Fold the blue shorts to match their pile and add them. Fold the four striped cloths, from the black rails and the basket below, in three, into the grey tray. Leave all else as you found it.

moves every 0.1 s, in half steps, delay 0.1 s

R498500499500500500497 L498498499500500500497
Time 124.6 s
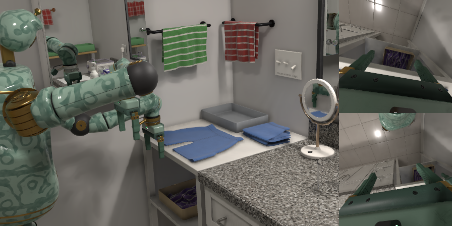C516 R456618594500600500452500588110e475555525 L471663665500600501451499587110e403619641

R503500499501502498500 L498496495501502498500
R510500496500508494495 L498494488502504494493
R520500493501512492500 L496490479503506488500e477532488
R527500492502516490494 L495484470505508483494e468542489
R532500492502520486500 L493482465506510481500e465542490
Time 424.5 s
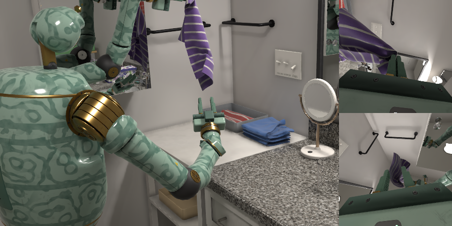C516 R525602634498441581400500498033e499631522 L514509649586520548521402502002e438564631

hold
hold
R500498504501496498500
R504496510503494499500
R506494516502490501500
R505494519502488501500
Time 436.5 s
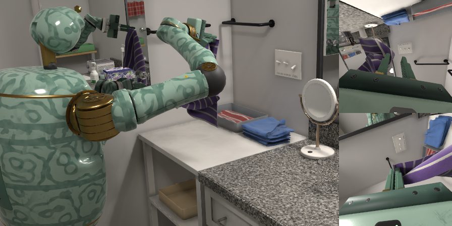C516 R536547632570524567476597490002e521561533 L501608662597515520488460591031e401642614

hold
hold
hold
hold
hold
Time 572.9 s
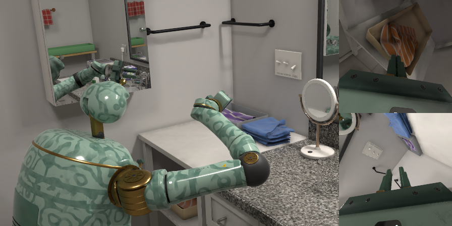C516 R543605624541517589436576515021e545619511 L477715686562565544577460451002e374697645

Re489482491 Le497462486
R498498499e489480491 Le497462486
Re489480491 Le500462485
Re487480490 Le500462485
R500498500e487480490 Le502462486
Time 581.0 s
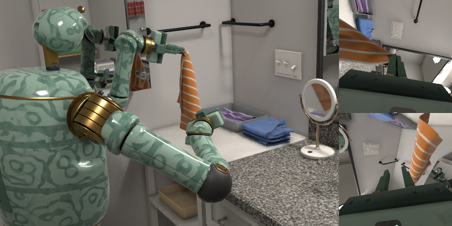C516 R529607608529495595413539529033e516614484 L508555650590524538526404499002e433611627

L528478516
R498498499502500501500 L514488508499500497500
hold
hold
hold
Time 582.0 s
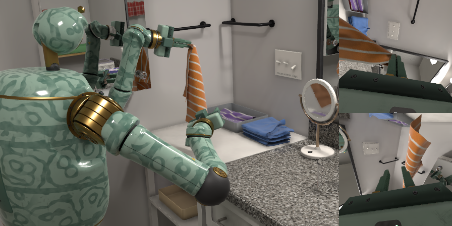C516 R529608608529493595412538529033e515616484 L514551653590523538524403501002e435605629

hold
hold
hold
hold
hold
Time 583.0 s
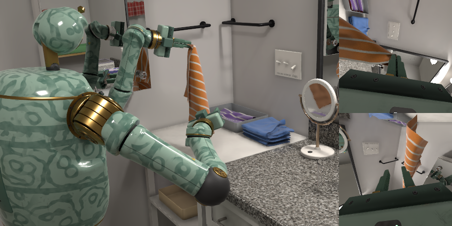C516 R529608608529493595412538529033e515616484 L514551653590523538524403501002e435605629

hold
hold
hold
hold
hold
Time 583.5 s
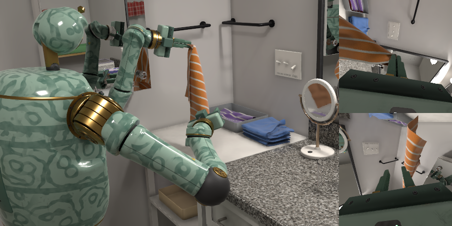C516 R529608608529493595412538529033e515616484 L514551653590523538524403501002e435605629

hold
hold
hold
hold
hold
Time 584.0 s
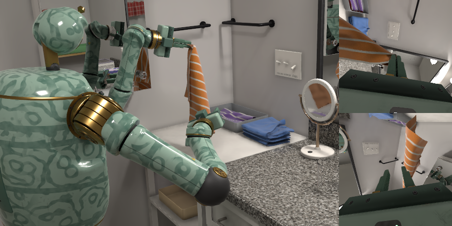C516 R529608608529493595412538529033e515616484 L514551653590523538524403501002e435605629

hold
hold
hold
hold
hold
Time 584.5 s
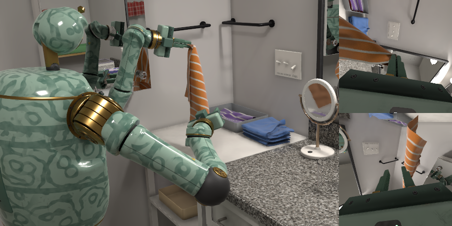C516 R529608608529493595412538529033e515616484 L514551653590523538524403501002e435605629

hold
hold
hold
hold
hold
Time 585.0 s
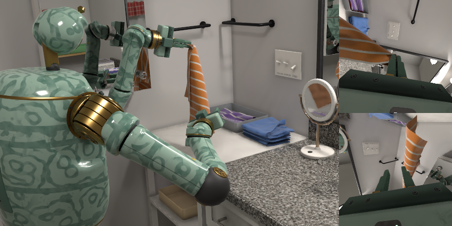C516 R529608608529493595412538529033e515616484 L514551653590523538524403501002e435605629

hold
hold
hold
hold
hold
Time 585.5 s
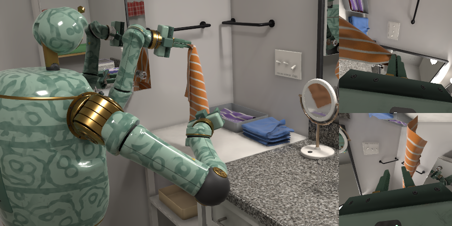C516 R529608608529493595412538529033e515616484 L514551653590523538524403501002e435605629

hold
hold
R490496502500498504500
R482494506499496508500
R475490509498494510500
R467486512497494512497
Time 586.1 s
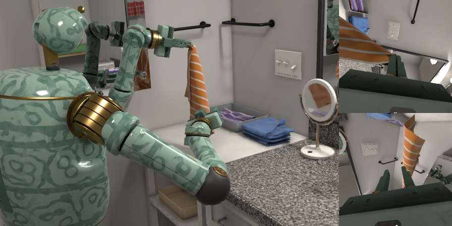C516 R527607609528495596411535528033e516615484 L514551653590523538524403501002e435605629

R463484517498492516500
R464484520498490516500
R467484523498490516500
R470486526497492518497
R472484530498492516500
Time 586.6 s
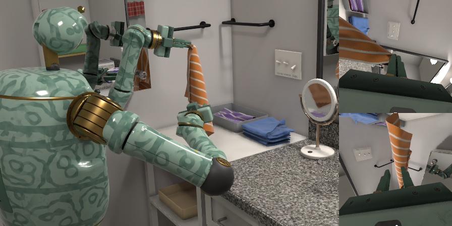C516 R518604614521500598405522521030e519612489 L514551653590523538524403501002e435605629

R476486531496492514500e514476534
R477486534496490514500
R477486534498492514500
R476486531498492514500
R478488528497492512497
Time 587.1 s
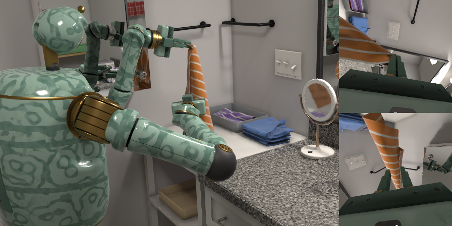C516 R512600623514505599401508513027e521607499 L514551653590523538524403501002e435605629

R484490522498494510500
R489492517499496508500 L499498497
hold
R497498501
hold
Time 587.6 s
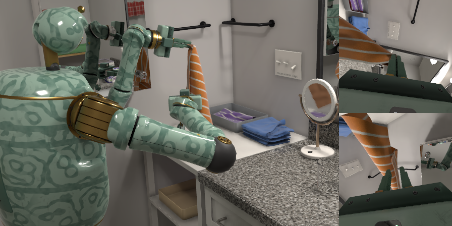C516 R508598629508507599400500508024e522605505 L514551653590523538524403501002e435605629

hold
R500500504
R501500509
R502500512
R505500515
R505500519
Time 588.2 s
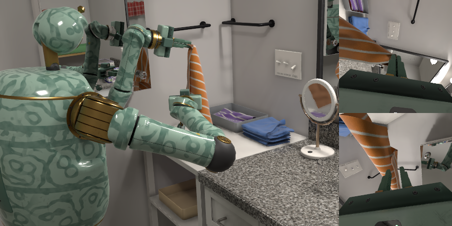C516 R508598630508507599400500508024e522605507 L514551653590523538524403501002e435605629

R504500521
R502500520
R502500520
R502500520
R502500520
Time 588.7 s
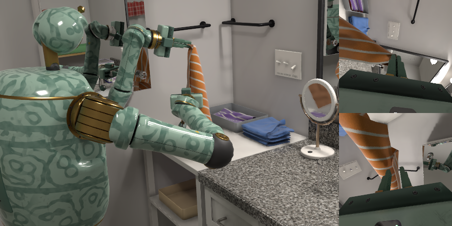C516 R509598636508507599400500508024e521604512 L514551652590523538524403501002e435605629

R500500520
R500500520
R500500520
R499502517
R501502513
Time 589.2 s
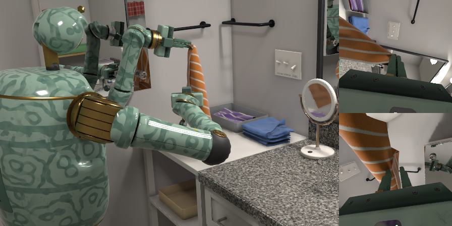C516 R510598642508507599400500508024e520604517 L514551652590523538524403501002e435605629

R500500511
hold
hold
hold
R498498499
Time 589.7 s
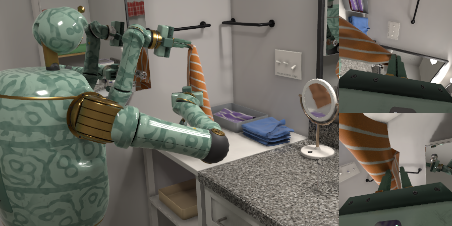C516 R510599644508507599400500508024e520604520 L514551653590523538524403501002e435605629

hold
hold
hold
hold
hold
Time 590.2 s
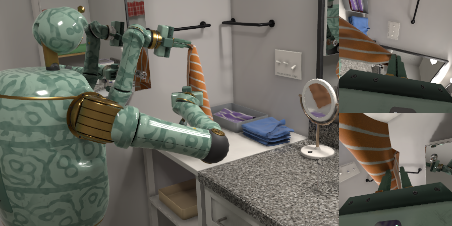C516 R510599644508507599400500509024e520604520 L514551653590523538524403501002e435605629

hold
hold
R498498499500500500494
hold
R500500500
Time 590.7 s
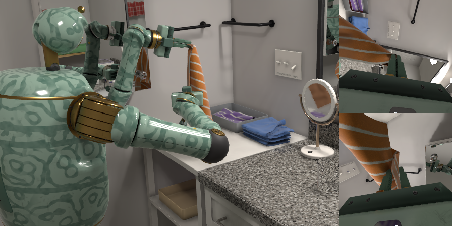C516 R510599644509507599400500509018e520604520 L514551653590523538524403501002e435605629

R500500500500500500494
hold
R499498502500500500496
hold
hold
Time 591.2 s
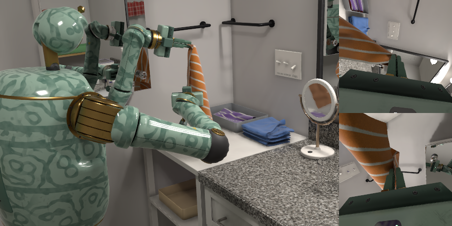C516 R510599645508507599400500509006e520604520 L514551652590523538524403501002e435605629

R498500499500500500494
hold
R499498502
hold
hold
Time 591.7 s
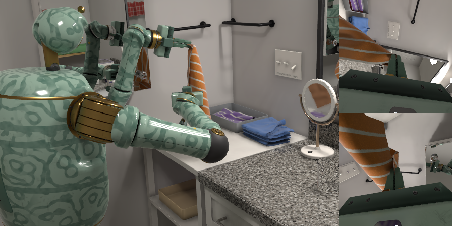C516 R510599645508507599400500509002e520604520 L514551652590523538524403501002e435605629

hold
hold
hold
hold
hold
L499496497
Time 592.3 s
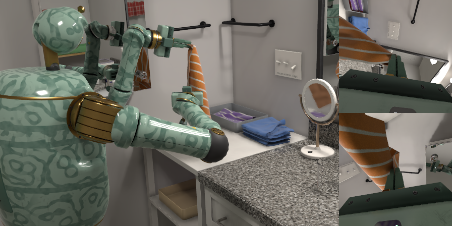C516 R510599645508507599400500508002e520604520 L514551653590523538524403501002e435605629

L501490492498500499500
L505480483494500500500e507480503
L507472473491500501500e508468512
L509466463489500500500e508458516
L510460454487500499500e508448518
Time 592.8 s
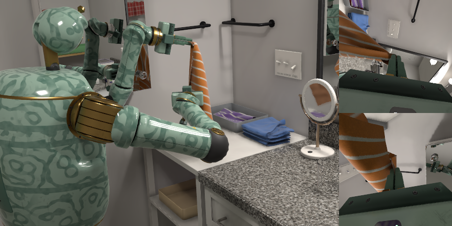C516 R510599645509507599400500509002e520604520 L515548650590524538524403504002e436601630

L513454447484502498500e506440522
L513452438480502496500e503432523
L514456434474502494500e498428525
L513458432468502493500e493422527
L514464430460500492500e489418526
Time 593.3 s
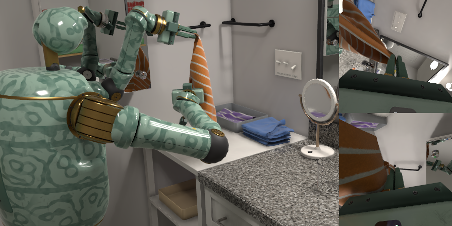C516 R511595645509504600400500509002e519604520 L518541637588533534527406521007e438584635

L512474434450496490500e483420525
L512482440440492488500e477426525
R498498499500500500500 L497498501503500499500e500504500
hold
hold
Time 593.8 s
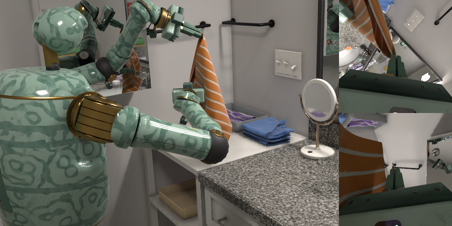C516 R512593644510502600400500510002e519605519 L521539626586543527525418551002e435570639

hold
hold
L499496497501502498500
hold
hold
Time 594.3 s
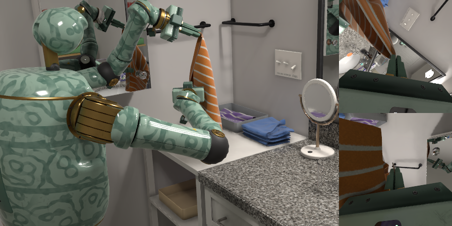C516 R512593644510502600400500510002e520605520 L521539627587541528525415547002e436572639

hold
hold
hold
R497508501
hold
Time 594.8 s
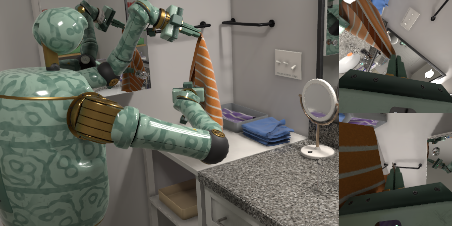C516 R512593644510502600400500510002e520605520 L521539627587542528525415547002e436572639

hold
hold
hold
hold
hold
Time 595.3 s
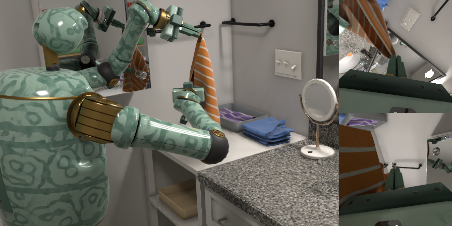C516 R512593644510502600400500510002e520605520 L521539627587542528525416547002e436572639

hold
hold
hold
hold
hold
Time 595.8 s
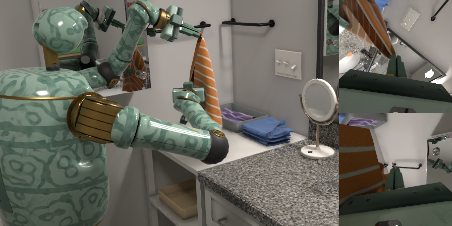C516 R512593644510502600400500510002e520605520 L521539627587542528525416547002e436572639

hold
hold
hold
hold
hold
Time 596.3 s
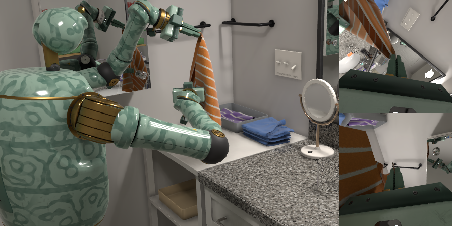C516 R512593644510502600400500510002e520605520 L521539627587542528525416547002e436572639

hold
hold
hold
hold
hold
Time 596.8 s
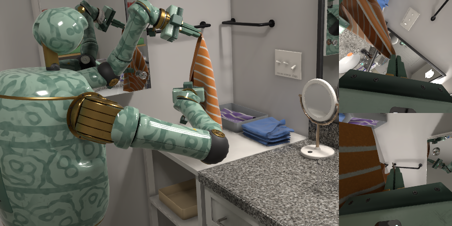C516 R512593644510502600400500510002e520605520 L521539627587542528525416547002e436572639

hold
hold
hold
hold
hold
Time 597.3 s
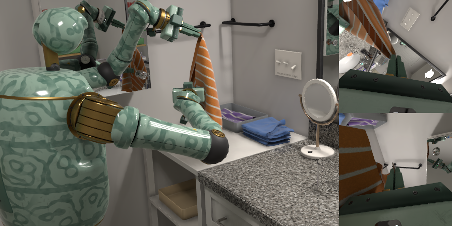C516 R512593644510502600400500510002e520605520 L521539627587542528525416547002e436572639

hold
hold
hold
hold
hold
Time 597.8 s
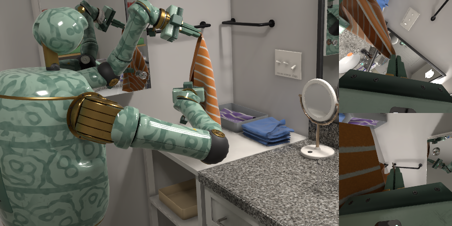C516 R512593644510502600400500510002e520605520 L521539627587542528525416547002e436572639

hold
hold
hold
hold
hold
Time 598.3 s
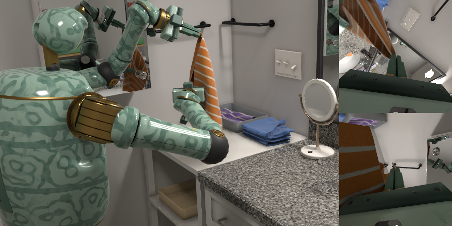C516 R512593644510502600400500510002e520605520 L521539627587542528525416547002e436572639

hold
hold
hold
hold
hold
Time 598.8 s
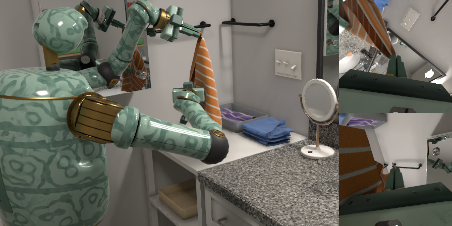C516 R512593644510502600400500510002e520605520 L521539627587542528525416547002e436572639

hold
hold
hold
hold
hold
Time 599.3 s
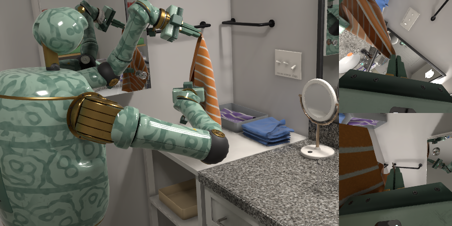C516 R512593644510502600400500510002e520605520 L521539627587542528525416547002e436572639

hold
hold
hold
hold
hold
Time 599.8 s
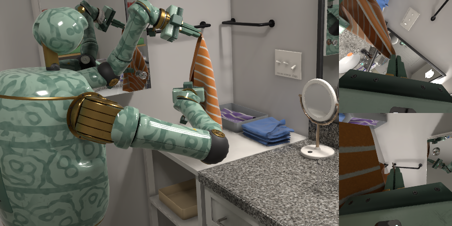C516 R512593644510502600400500510002e520605520 L521539627587542528525416547002e436572639

hold
hold
L497502501
L494508504
L491516507
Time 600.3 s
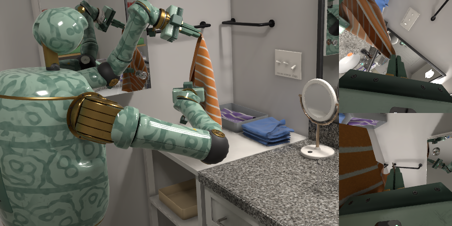C516 R512594644510502600400500510002e520605520 L521539627587541528525415547002e436572639

L489522511
L489524515
L489526517
L490522518495498496500
L492520520489496491500
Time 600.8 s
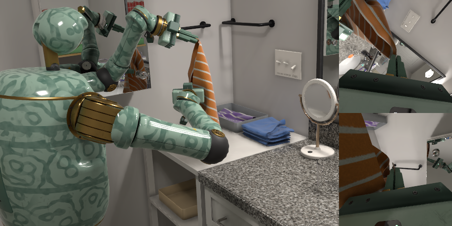C516 R512595645510503600400500510002e520605520 L519545630587540528525415547002e433578643

L492518520486494488500
L493516523483494484500
L496514524483494484500
L497514527483494484500
L497512527483492484500
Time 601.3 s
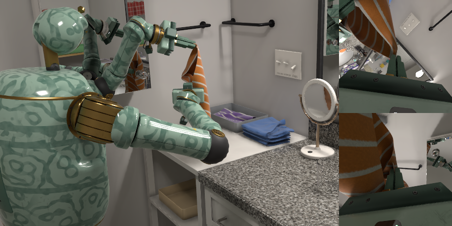C516 R512594645509503600400500509002e520604520 L517550636590533527512420559002e428588646

L499510523485494485500
L499506519489496489500
L498504514493496491500
L499502508
hold
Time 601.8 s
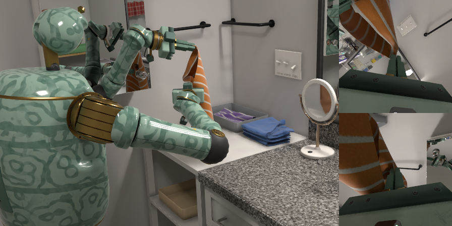C516 R512594645510503600400500510002e520605520 L517553643593526528500427569002e425595647

L500498500498500499500
hold
hold
hold
hold
